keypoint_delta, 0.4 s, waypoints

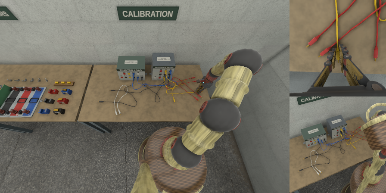R 519 904 533, 0 100 0, -8 0 100, 10. Base. Camera 926, 0 88 47, 100 0 0

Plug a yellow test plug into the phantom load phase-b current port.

R419423492505499505498499493 B500500500
